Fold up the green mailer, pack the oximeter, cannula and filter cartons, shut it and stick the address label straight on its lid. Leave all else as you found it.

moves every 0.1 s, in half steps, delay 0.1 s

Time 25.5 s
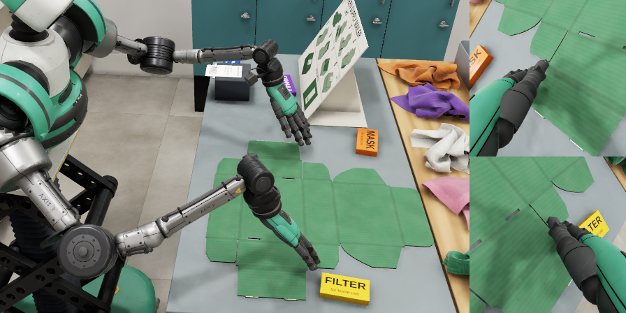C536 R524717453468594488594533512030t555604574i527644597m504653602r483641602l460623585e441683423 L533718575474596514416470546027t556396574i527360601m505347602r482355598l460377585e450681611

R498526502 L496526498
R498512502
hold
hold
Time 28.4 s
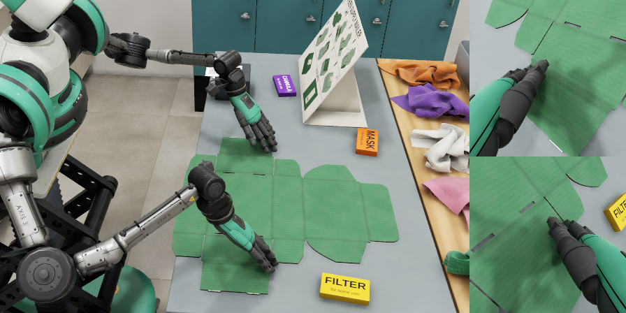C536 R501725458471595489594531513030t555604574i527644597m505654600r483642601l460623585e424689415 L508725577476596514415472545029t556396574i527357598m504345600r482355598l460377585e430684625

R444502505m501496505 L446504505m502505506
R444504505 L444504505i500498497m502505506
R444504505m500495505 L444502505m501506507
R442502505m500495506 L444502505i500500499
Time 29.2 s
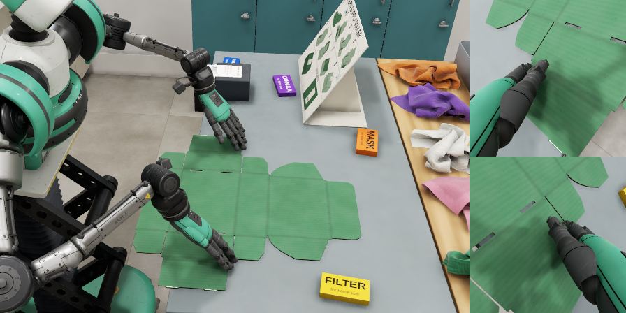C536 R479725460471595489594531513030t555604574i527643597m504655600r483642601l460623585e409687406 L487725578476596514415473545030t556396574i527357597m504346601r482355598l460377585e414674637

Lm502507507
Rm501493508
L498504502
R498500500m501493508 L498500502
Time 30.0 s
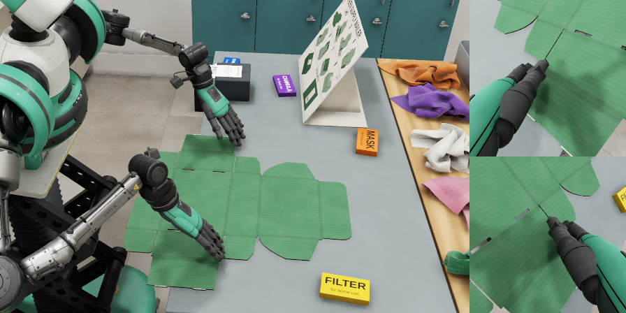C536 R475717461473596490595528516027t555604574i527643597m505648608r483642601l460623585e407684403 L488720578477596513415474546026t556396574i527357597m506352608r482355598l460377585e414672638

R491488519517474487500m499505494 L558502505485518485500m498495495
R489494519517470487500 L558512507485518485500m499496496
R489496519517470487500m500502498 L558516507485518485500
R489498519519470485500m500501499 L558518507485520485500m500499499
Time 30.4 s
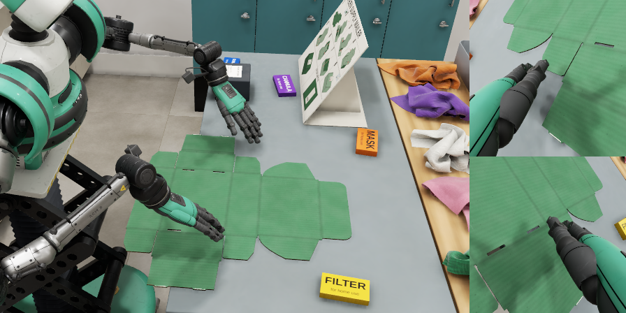C536 R474714464484599496591517538029t555604574i527643597m504652603r483642601l460623585e401679399 L501721579488599506420486559029t556396574i527357597m505347603r482355597l460377585e417676635

R489498519519470485500 L558518507485520483500
R487498519519470487500 L556518507485520483500
R489498519519470487500 L556518507485520483500
R491500519519472485500 L558518507485520485500
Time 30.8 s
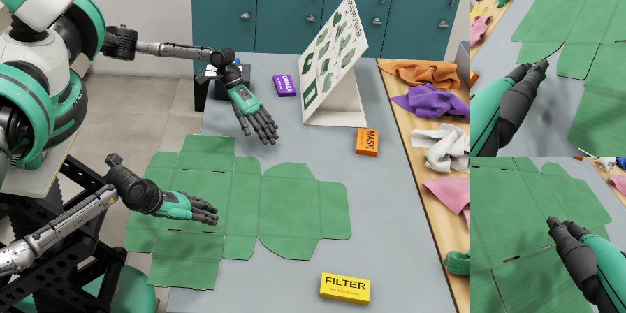C536 R472713469494600507581501558030t555604574i527643597m504653602r483642601l460623585e393673396 L514725580499600496430502571029t556396574i527357597m505346602r482355597l460377585e420681631

R489500521517472485500 L558518507485520485500
R487498523517470485500 L556518507487520485500
R484496531519470485500 L552516505487518485500
R480496541519472487500 L550516505487516485500
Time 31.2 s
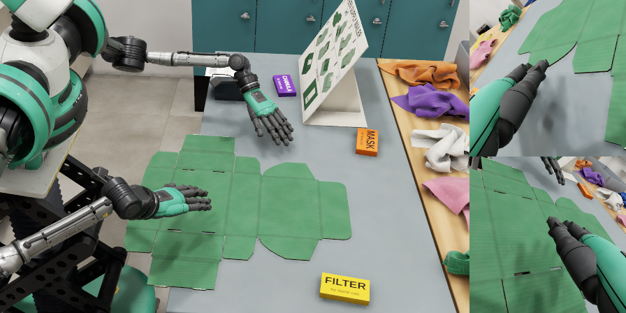C536 R470713474503598520566483573030t555604574i527643597m504653602r483642601l460623585e387672396 L526728581508598485442517579029t556396574i527357597m505346602r482355597l460377585e428687624

R477496549517470487500 L542516504489514487500
R477496553517470485500 L534518502491512490500
R477496553519470485500 L528522500492512492500
R475494554519470485500 L526526497492512492500
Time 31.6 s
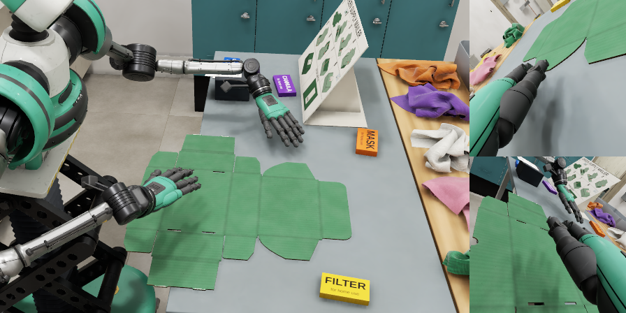C536 R466712485507594533547467582030t555604574i527643597m504653602r483642601l460623585e386676398 L535732581513596475452528583029t556396574i527357597m505346602r482355597l460377585e436689616

R475494554519470485500 L524526495492510494500
R477496553519470487500 L520524495494508496500
R477496553517470487500 L516524497494506496500
R477496551517472487500 L516522497494506496500
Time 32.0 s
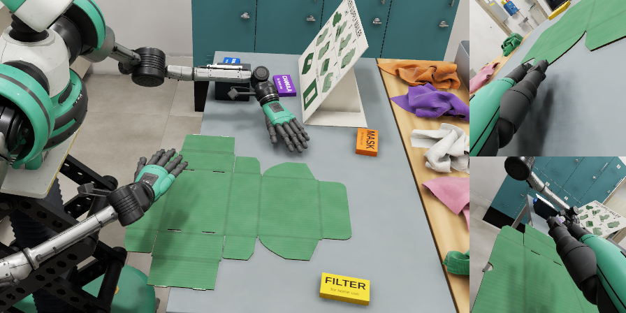C536 R461711497508588548524452585030t555604574i527643597m504653602r483642601l460623585e387683403 L540738580515594469459535584029t556396574i527357597m505346602r482355597l460377585e444689609

R484496535512482491500 L510514497
L504504498498502498500
hold
R500500498500500500500
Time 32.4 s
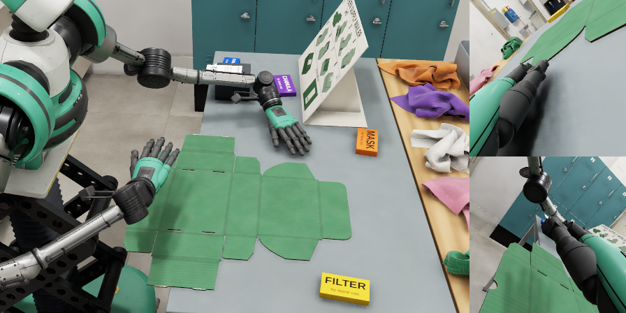C536 R458710503507584554512446583030t555604574i527643597m504653602r483642601l460623585e388689407 L541740580516593465462538584029t556396574i527357597m505346602r482355597l460377585e448687605

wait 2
Rr500504495
Rt509494504i499496505m500498502r500503497
Rt522470518i497486514m500489510r500499501l500499501
Rt516440537i496474522m500477518r502485512l503496505
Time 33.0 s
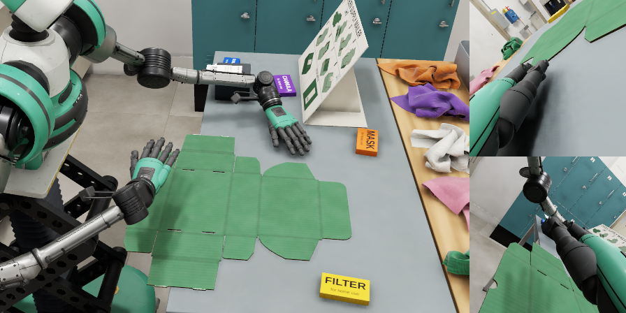C536 R458710503507584554512446583030t557603575i527643598m504653602r483643600l460623585e388689407 L541740580516593465462538584029t556396574i527357597m505346602r482355598l460377585e448688605

Rt485416545i496473520m500463520r504476518l507490511
Rt447412533i497475514m500465513r504470518l509488512
Rt447442517m500476506r503479510l509487511
Rt465465500r501486505
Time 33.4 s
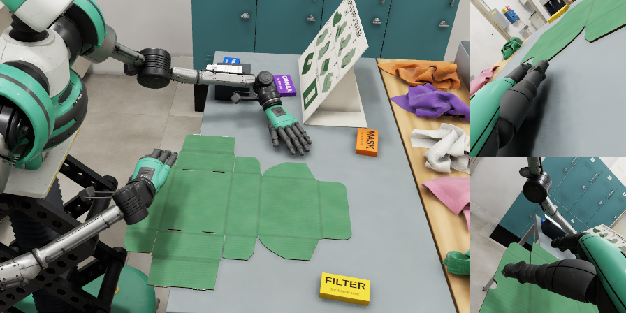C536 R458710503507584554512446583078t556522623i522613621m504617624r486621616l466614595e388689407 L541740580516593466462538584029t556396574i527357597m505346602r482355598l460377585e448688605

Rl503494504
Rt491493497r500497501
R500502500t494497499
R494518500
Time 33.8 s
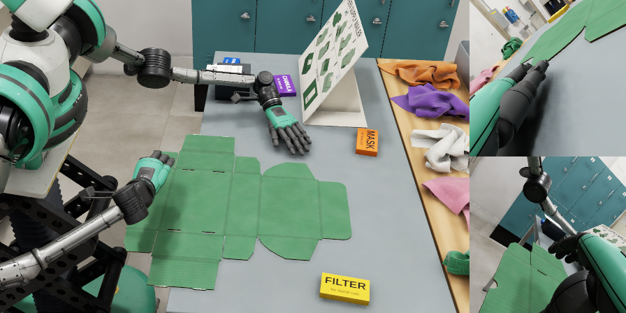C536 R458710503507584554512446583096t520488623i521606624m504607625r487607621l472605602e388689407 L541740580516593466462538584029t556396574i527357597m505346602r482355598l460377585e448688605

R486538501
R486544501
R492540500
R496534500
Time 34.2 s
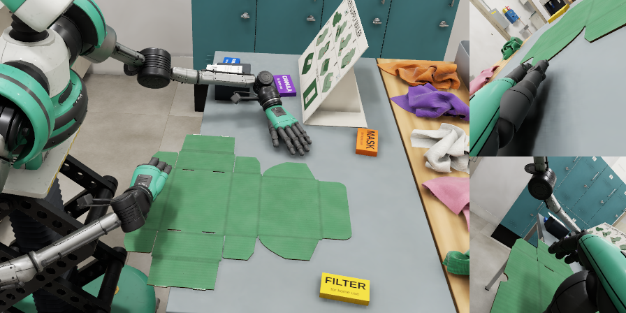C536 R456717503507584554512446583096t515487623i521606624m504607625r487607622l472604602e385690408 L541740580516593466462538584029t556396574i527357597m505346602r482355598l460377585e448688605

R498530500
R498526500
R500524500
R500516500502500498500
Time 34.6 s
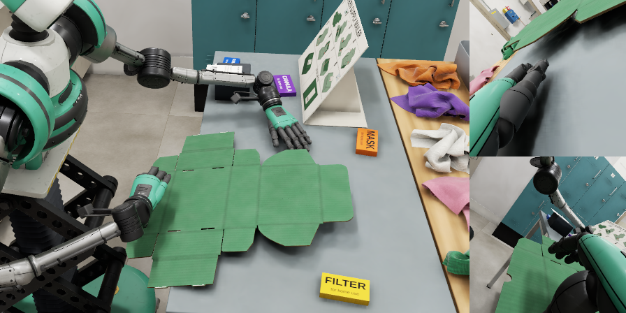C536 R455723503507584554512446583096t515488623i521606624m504607625r487607622l472604602e384691410 L541740580516593466462538584029t556396574i527357597m505346602r482355598l460377585e448688605

Rt500501500
R500500500500500500500
hold
hold
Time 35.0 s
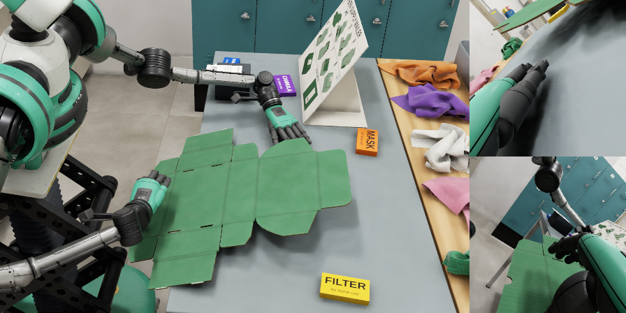C536 R456725503508584554511445583096t515488623i521606624m504607625r487607622l472604602e383692410 L541740580516593466462538584029t556396574i527357597m505346602r482355597l460377585e448688605

hold
L500500468502504498500
L502502436502508496500
L503502420500510496500
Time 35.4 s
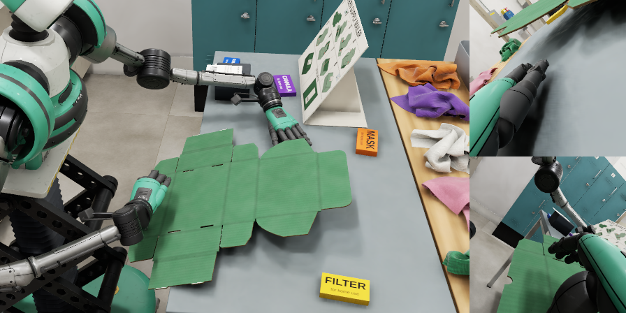C536 R455725503507584554511446583096t515488623i521606624m504607625r487607622l472604602e384692410 L541740575516593466464538585029t556396574i527357597m505346602r482355598l460377585e448688605

L504500424500510496500
L504498424500510494500
Rt500499499 L502500428500510494500
L501500454
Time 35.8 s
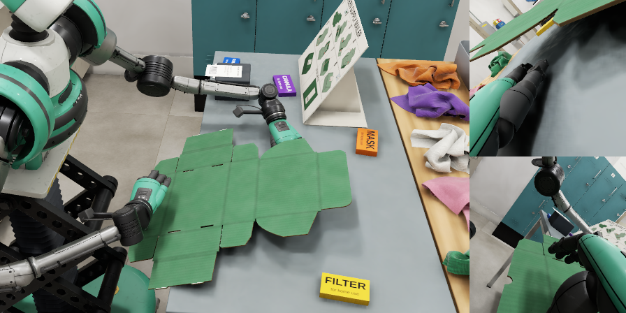C536 R456725503507584554511446583096t515488623i521606624m504607625r487607622l472604602e384692410 L542740559516592465472539588029t556396574i527357597m505346602r482355597l460377585e449690599

Rt500500499
Rt500501500 L500500500500500500500
Rt500502501
Rt500504501
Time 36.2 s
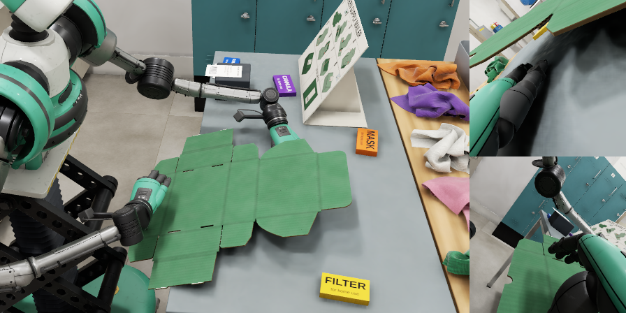C536 R456725503507584554511446583096t515488622i521606624m504607625r487607622l472604602e384692410 L542741555517592465473539588029t556396574i527357597m505346602r482355598l460377585e450691596

hold
Rt500503501
R500496500t500510503i500491502m500496500r500496500l500498502
R500478500t499515502i500486502m500490500r500490500l500493504
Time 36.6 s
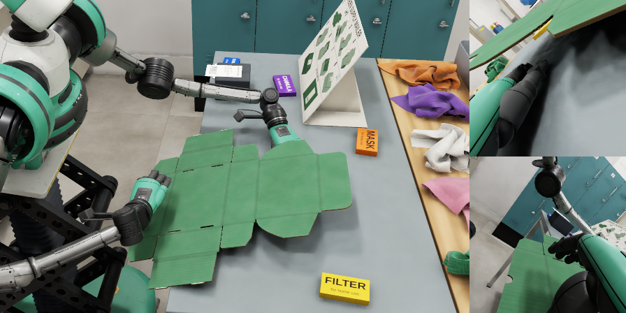C536 R456725503507584554511446583096t516492623i521606624m504607625r487607622l472604602e384692410 L542741555517592465473539588029t556396574i527357597m505346602r482355598l460377585e450691596

R500464500t499515501i500484501m500488500r500488500l500491505
R502458500500500498500i500489500m500488500r500489500l500491504 Li500500501
R506462500496502494500t500507499i500490500m500488500r500488500l500490504
R512474497491504488500t500502499i500496500m499488500r500488500l500490502
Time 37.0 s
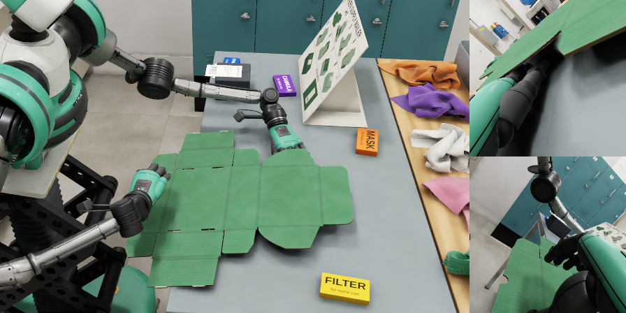C536 R456718503508584554511446583068t515508625i521588626m505593625r487593622l472594607e384690408 L542741555517592465473539588029t556396574i527356597m505346602r482355598l460377585e450691596

R518488495489506483500t500504500i500496500m499489500r500489500l500491501
R524500495487508477500t500503500i500496500m500495500r500495500 Li500499499
R526506493482508473500t500502500i500499500m501500500r500497500l500497500 Lm500500499
R528508492480508471500t501514498i500493499m500498499l500499500 Li500499498
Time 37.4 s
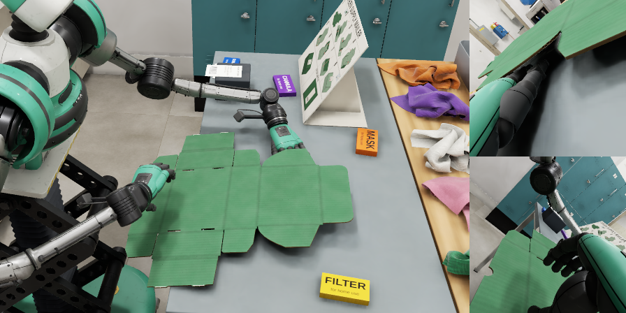C536 R461716502523587545508453588055t515512624i521582626m504582625r487582622l472584609e386688407 L542741555516592465473539588029t556396574i527356597m505347602r482355598l460377585e450691596

R530508492480508471500t500501500i500498500m500498500
R530508492482510471500i500499500m500498500 Lm500500501
R530506492482510471500 Li500499498m500501501
R530508494480508469500 Lm500501501
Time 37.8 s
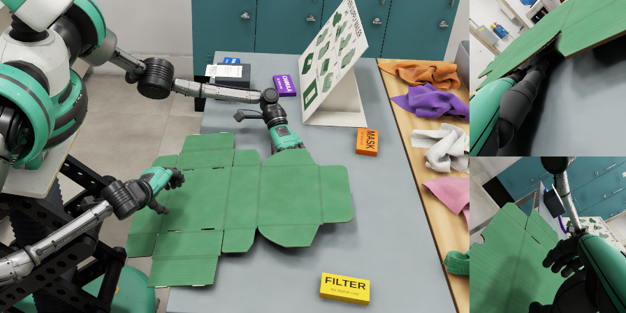C536 R468718499543585530505464593050t515515624i521580626m504580625r487581622l472583609e386688406 L543741555516592465473539588029t556396574i527358599m505346601r482355598l460377585e450691596

R530508492480508471500
R530508492482510471500
R530510492482510471500 Li500498497m499500500
R530510492480510471500
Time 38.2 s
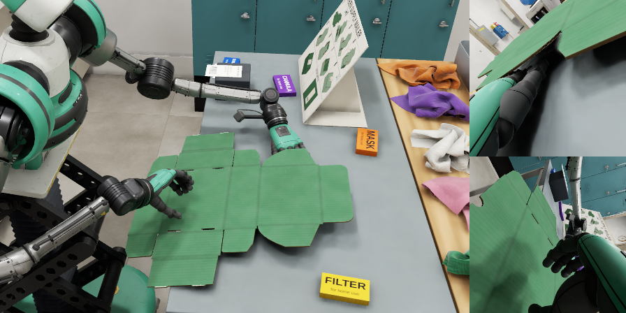C536 R475720497562577516505476597052t515514624i521580626m504580625r487581622l472583609e384691410 L543741555516592465473539588028t556396574i526359600m505347602r482355598l460377585e450691596

R530510492480508471500
R528514492482508473500 Lm500500501
R522518495485508477500
R512524499491504482500 Lm500499500
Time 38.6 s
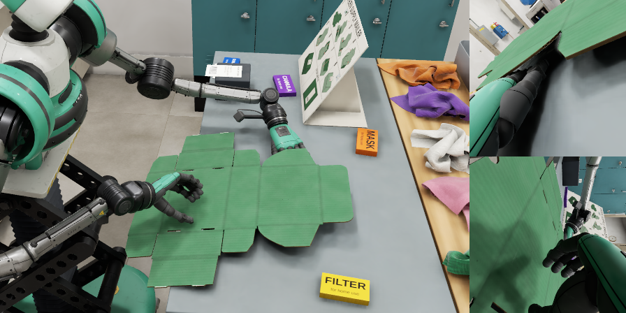C536 R482722495577564502508488599052t515514624i521580626m504580625r487581622l472583609e381696416 L543741555516592465473539588028t556396574i526359600m504347603r482355597l460377585e450691596

R504526502497502488500 Lm501499499
R500516502
Li501498497m501499498
Lm500500499
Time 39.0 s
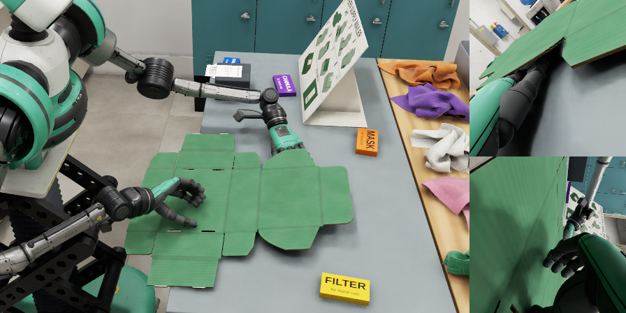C536 R483725495581558499508490599052t513513624i521580625m504580625r487581622l472583609e378698419 L542741555517592465473539588028t556396574i526359600m505346602r482355598l460377585e450691596

Rt503500500 Li501497496m500499498
Rt504500500 L500498500m500501500
R500508500 Lm500500501
R500512500 Li500497496m500501502
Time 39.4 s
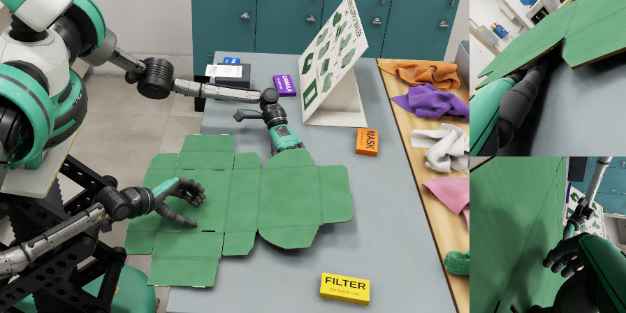C536 R483725495581558499509491599052t513513624i521580625m504580625r487581622l472583609e378698420 L542741555517592465473539588028t556396574i527359601m505347601r482355597l460377585e450691596

R500514500t505500501 Li500498497
R500514498t506501501i501501500 Li500497496m500501500
R500516498t507501501
Ri502501500 Li500496495
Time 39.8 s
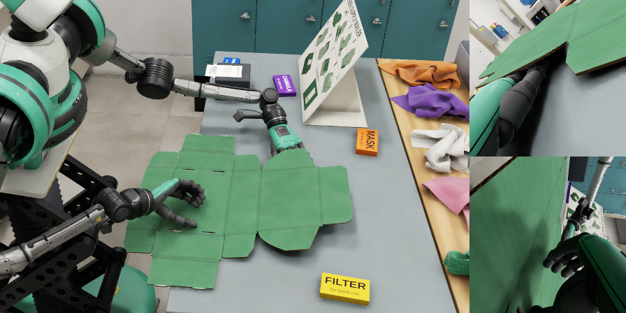C536 R483726495582558499509490599052t512513624i520580625m504580625r487581622l472583609e377698420 L542741555517592465474539588027t556396574i527360601m505347603r482355598l460377585e450691596

R500516500t508500500 Li500496494
Rt509500500 Li500496494
Rt510500500i503501500 Li500496494
Rt511501500 Li500496494
Li501496493
Rt512501500 L504488494500504498500i501496493
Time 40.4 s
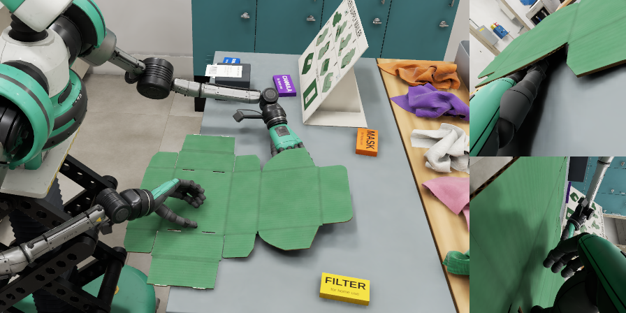C536 R483726495582557499508490599052t512513624i520580625m504580625r487581622l472583609e377698420 L542741555517592465474539588028t556396574i526357598m505347602r482355597l460377585e450691596

R500518498t512501501i503501501 L511466483501514490500i501496492
R500520498t513501501 L515448475501522486500i501495491
L512442469501524486500i501496491m500501502
Rt514502500i504501500 L502446466499524488500i500499496m500499500
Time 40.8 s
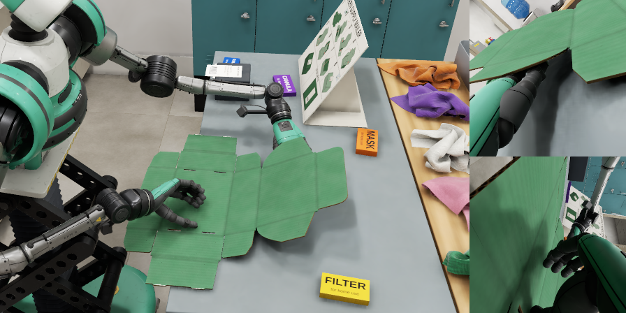C536 R483726495582557498509490599052t512513624i520580626m504580625r487581622l472583609e377698420 L544733551519591463486540591030t556396574i527354592m505347602r482355598l460377585e453689595

L492452462498526492500i500499498
Rt515502500 L480462463498528498500i500500501
L470468462498528506500i501500501
Rt516502500 L460476466501528510500i500503505m500501500
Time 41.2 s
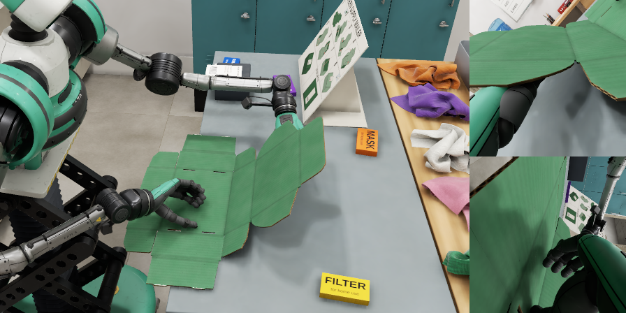C536 R483726495582557499509490599052t513513624i521580625m504580625r487581622l472583609e377698420 L541724544516590458506541591032t554396575i527352589m505346602r482355597l460377585e457685593

R500520500 L454482473501524512500t502500499i500504506e504494502
L449486479503518514500i499503506
Rt516502500 L441486485505512514500t504501499i500501503
R498520498t517503500 L433486492505508512500t503501499i500501502
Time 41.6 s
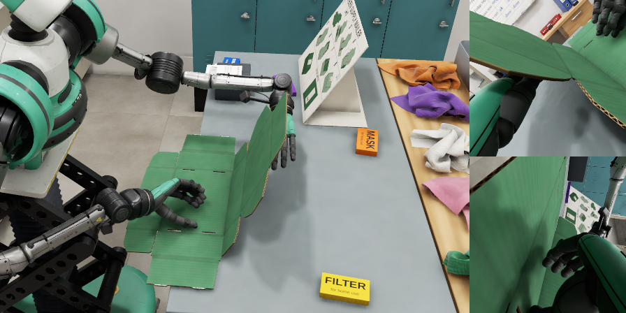C536 R483726495582557499508490599053t513513624i522580625m504580625r487581622l472583609e377698420 L531720538501591458516541590029t553395575i527356596m505347602r482355598l460377585e457684593

Ri502502501 L434490496505504510500t504501499
L436496502506500508500t505501499
Rt517503500 L444504505508496504500
Rt518503500 L450510507508492502500t505502499
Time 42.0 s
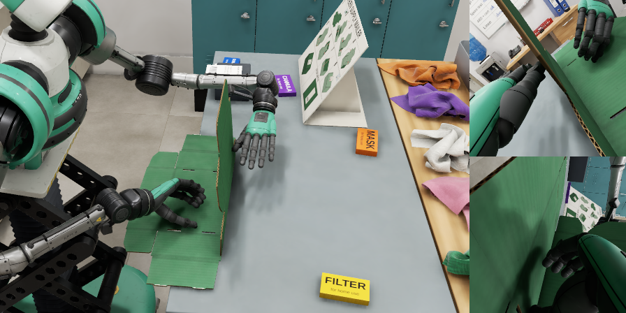C536 R483726495582557499508490599052t514513624i522580626m504580625r487581622l472583609e378698419 L516718538495593463515538591028t554395574i527357597m505347602r482355597l460377585e449690600

L456516509508492502500t505502499
L463522510508492500500t505502500
Ri501501500 L467526510508492500500t503502501
Rt518502499 L471526510508492500500t503502501
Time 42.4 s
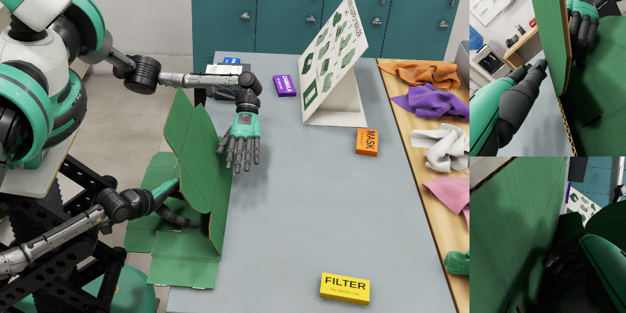C536 R483726495583556499508491599052t514514625i522580626m504580625r487581622l472583609e378698419 L507722540497595468509532594028t556396573i527357597m505347602r482355598l460377585e440694607

Rt519502499 L474526509508492498500t503502502
L480522507506494498500t503502502
Lt503502502
hold
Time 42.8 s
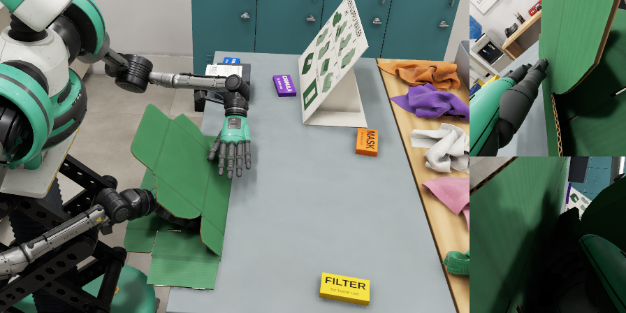C536 R483726495583556499508491599052t514513624i521580626m504580625r487581622l474583609e378698419 L502726541499596472504528596028t556395573i527357597m505347602r482355598l460377585e433695611

Rt520503499i501501500
Lt503503503
hold
Rl498500500
Ri501501500 Lt503503503
hold
Rl497500501 Lt503503503
L510498499500502500500
L530480498494504498500
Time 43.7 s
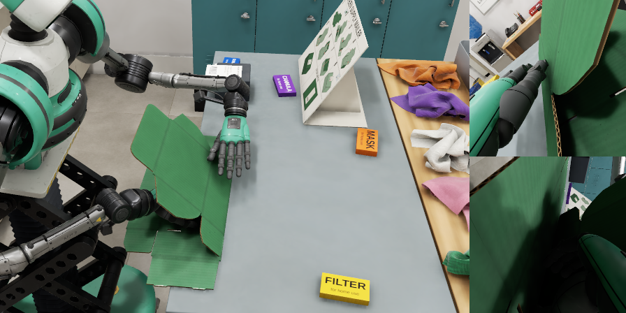C536 R483726495583556499507491599052t514514624i521581625m504580625r487581622l473583609e378698419 L502726541498596472504528596029t555396574i527357597m505347602r482355598l460377585e432695611

L552466499488508499500
Ri501500500l501500500 L566466506488510499500
L571476512490510501500
L565486522492508500500
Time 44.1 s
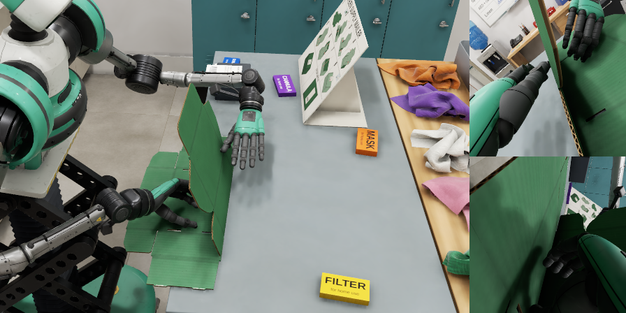C536 R483726495583556499508491599052t514513624i521581625m504580625r487581622l471583610e378698419 L513720542496594465509535593031t557398576i527357597m505347602r482355597l460377585e441693606

L558496533494504500500
L551504547496498498500t501500499
L545510558498492500500t500499499
L538514566498488500500t499498498
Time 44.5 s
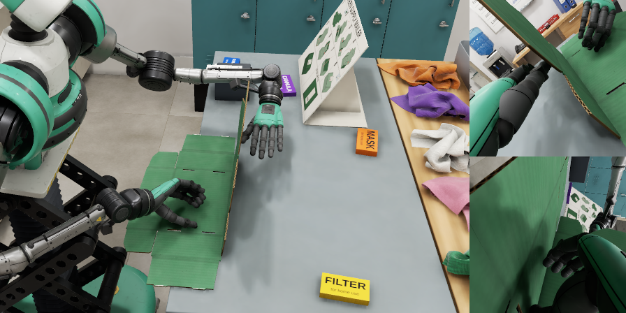C536 R483726495582557498508491599052t514513624i521581625m504580625r487581622l472583610e378698419 L524719550496592461510540591031t557398576i527357597m505347602r482355598l460377585e451687601

L534514566498488500500
L526512569500486500500t498499499
L518510571500484500500
Ri501499500 L510510574502484500500
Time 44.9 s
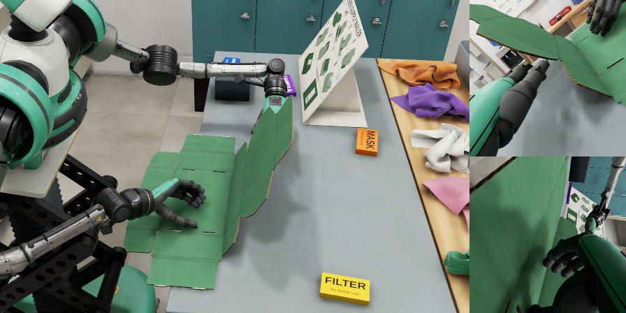C536 R483726495582557498508491599052t514513624i521581625m504580625r487581622l472583610e378698419 L530721564499591459501541591029t556396575i527357597m505347602r482355598l460377585e453684603

L506510574502482500500
L504508574500482500500
Rt520503500 L504508574500482500500
Ri501499501 L506508574502482500500e488488529
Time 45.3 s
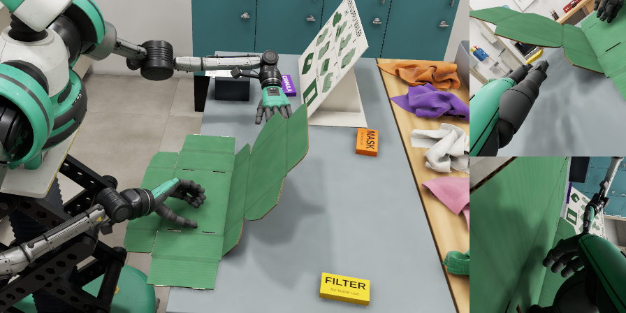C536 R483726495582557498508491599052t514513624i521581625m504580625r487581622l472583610e378698419 L532723580504591459489541591029t555396574i527357597m505347602r482355597l460377585e450683608

L506508562502486500500
L504504536500492500500
R500520500502500506500 L503502510
Ri501500500
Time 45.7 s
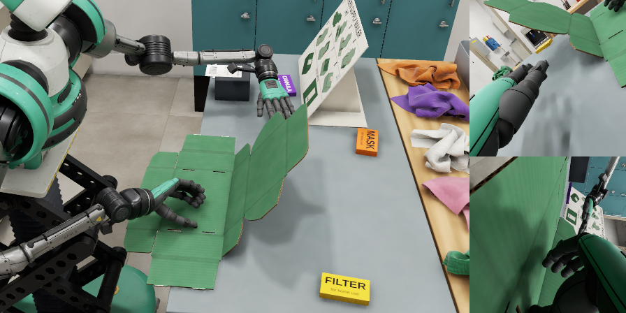C536 R483726495582557499508491599052t514513625i521580626m504580625r487581622l472583610e378698419 L532724591508591460482541589029t555396574i527357597m505347602r482355598l460377585e449681612

Rt519503499
hold
hold
Rt519504499 L504502500
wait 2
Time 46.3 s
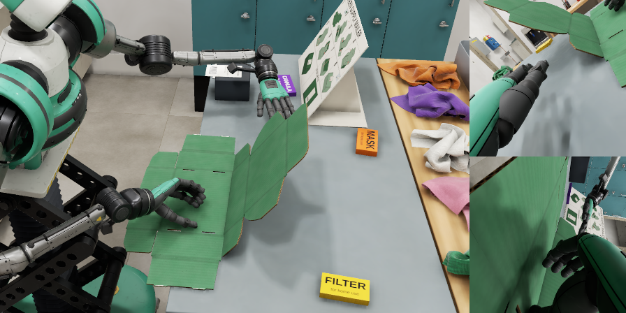C536 R483726495582557499508491599052t514513624i521580626m504580625r487581622l472583610e378698419 L532724591508591460482541589029t555396574i527357597m505347602r482355598l460377585e449681612

Ri501501499
hold
hold
R502520498 B499500500
